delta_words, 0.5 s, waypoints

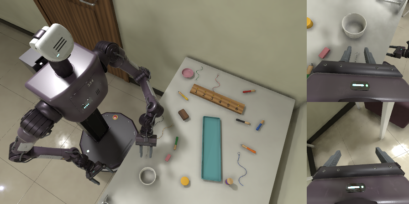R -359 1420 178, 57 73 -38, -76 29 -58, 110. L -68 1119 256, -6 74 -67, -100 0 8, 40. Base. Camera 1954, -2 89 46, 100 2 0

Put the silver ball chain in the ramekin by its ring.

R right 0 L left 2 down 46 ccw 2 close 16 B500500500
